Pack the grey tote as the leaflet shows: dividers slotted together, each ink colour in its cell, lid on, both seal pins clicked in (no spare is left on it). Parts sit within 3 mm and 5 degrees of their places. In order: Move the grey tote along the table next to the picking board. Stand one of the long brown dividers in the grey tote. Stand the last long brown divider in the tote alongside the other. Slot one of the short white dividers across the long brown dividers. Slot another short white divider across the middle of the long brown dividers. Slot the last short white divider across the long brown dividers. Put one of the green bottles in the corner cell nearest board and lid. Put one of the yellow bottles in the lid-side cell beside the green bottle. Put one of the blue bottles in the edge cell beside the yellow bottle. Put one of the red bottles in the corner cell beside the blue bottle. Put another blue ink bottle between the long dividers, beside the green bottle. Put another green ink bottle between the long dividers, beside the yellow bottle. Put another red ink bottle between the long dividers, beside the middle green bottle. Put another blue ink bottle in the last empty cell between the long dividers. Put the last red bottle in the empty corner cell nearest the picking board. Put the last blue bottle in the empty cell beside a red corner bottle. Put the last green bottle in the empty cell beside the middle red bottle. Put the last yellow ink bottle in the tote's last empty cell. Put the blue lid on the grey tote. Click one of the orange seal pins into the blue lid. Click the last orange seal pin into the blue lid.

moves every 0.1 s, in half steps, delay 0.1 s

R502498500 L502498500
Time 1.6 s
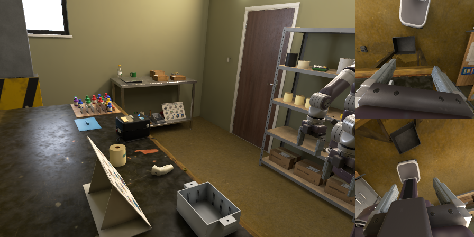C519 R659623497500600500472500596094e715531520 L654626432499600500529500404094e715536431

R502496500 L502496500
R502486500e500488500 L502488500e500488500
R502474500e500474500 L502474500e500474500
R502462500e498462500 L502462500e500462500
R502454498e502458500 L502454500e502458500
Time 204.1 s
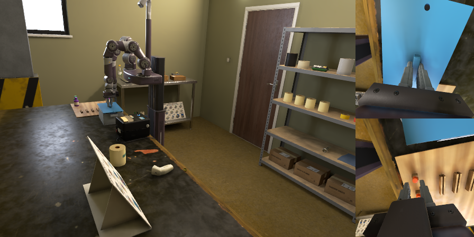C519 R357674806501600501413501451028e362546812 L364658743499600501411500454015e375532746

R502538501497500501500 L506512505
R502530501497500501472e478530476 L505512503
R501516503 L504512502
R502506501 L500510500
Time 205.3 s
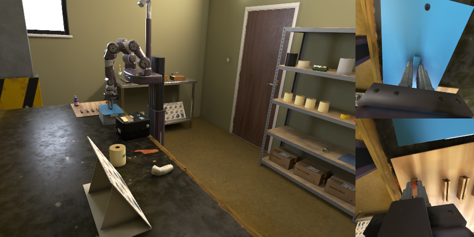C519 R357681805500600500413500451016e356554803 L365662744499600501411499454015e376537747

hold
hold
hold
R501500503 L502502501500500500515
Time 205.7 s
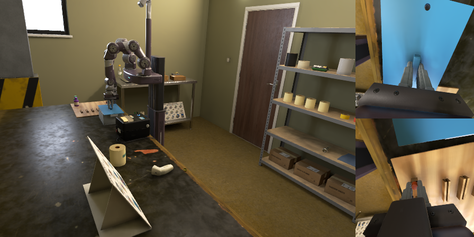C519 R357681805500600500413500451016e356553803 L365662744499600501411499454015e376537747

R501480503
R501452503 L502496501
R504422502 L503482504
R504402502 L506468496
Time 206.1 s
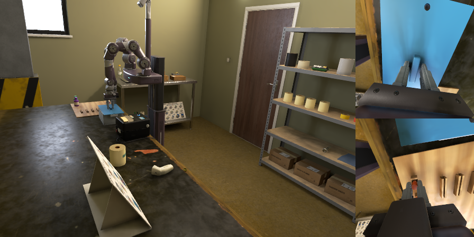C519 R357675805500600500413500451016e356549804 L365662744499600501411500454030e376537747

R504396497 L515454472
R500402487 L531448444
R493428453 L541458422
R487458419501502498500 L548472407
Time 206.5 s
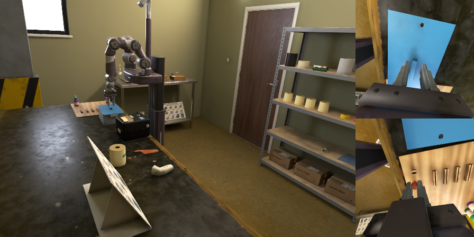C519 R357654803500600499413499451016e361529809 L369653736499600501411499454030e380528742

R483482399501504498500 L549480404
R481494398 L549480408
R487500423 L541484431
R491500449 L530488450
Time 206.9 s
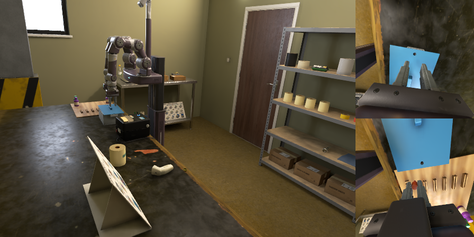C519 R353651783500600501412501453016e363527803 L378648716499600501411499454030e390524728

R495502464497502501500 L525490461
R496504467 L522488462
R496508471 L526486448
R497512479 L537482427500500500500
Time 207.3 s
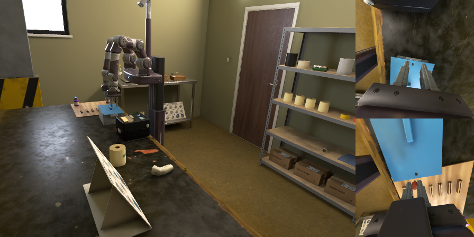C519 R351652775500600500411500454016e364529799 L383646707499600501411499454030e396522722

R498514490 L546478411
R500510496 L549476406
R500506500 L543478418
R501504503 L532482442
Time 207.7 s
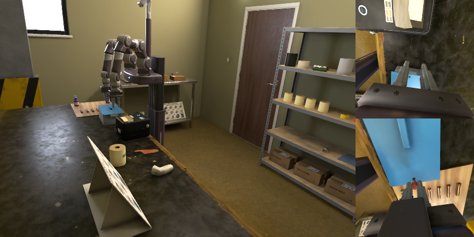C519 R351655772500600500411500454016e363532796 L392642689498600501411499454030e406521714

L518488466
L509494486
hold
L501500503
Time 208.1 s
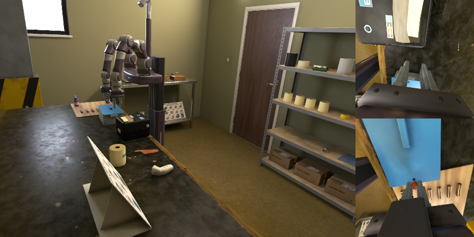C519 R351656772500600500411500454016e363533796 L395640682499600501411499454030e410521711

hold
hold
hold
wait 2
R500498504 L499498506
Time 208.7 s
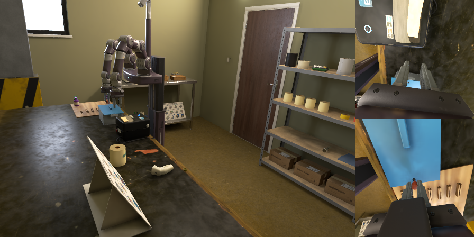C519 R351656772500600500411500454016e363533796 L395640682499600501411499454030e410521711

hold
hold
hold
R502508505501502498500
R502516505
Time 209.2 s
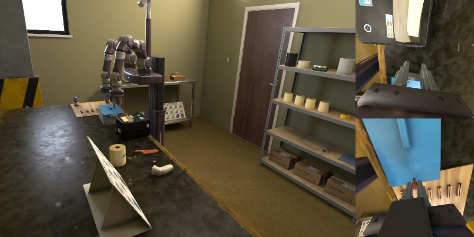C519 R351656773500600500411500454016e363533796 L395640682499600501411499454030e410521711

R503520504498502499500
R503518504
R501518503
R501520503500500500500 L501496503
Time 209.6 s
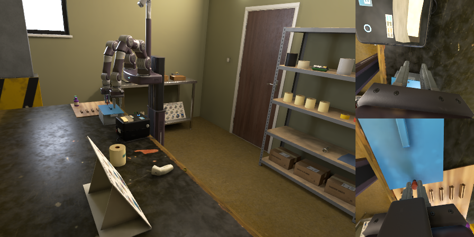C519 R351660773501600500411501455016e362536795 L395640682499600501411499454030e410521711

R500524504
R500522504 L499498502
R500520504
hold
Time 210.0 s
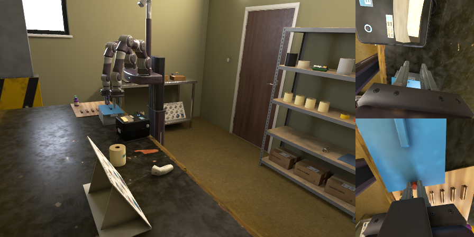C519 R351662773501600500411501455016e361539794 L395640682499600500411499454030e410521711

hold
hold
R499502506
R499496506
hold
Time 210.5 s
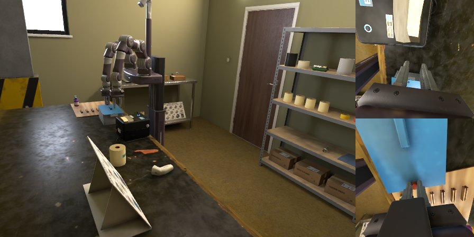C519 R351663773501600500411501455015e361539794 L395640682499600501411499454030e410521711

hold
hold
hold
R500494504502500501513
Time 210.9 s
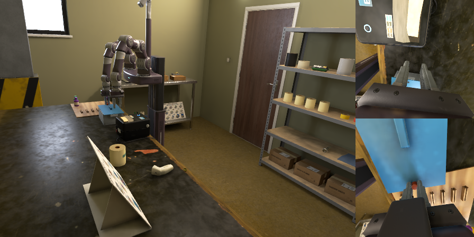C519 R351663773501600500411501455015e361539794 L395640682499600501411499454030e410521711

hold
R500496504500500500500
hold
R501498507500500500506
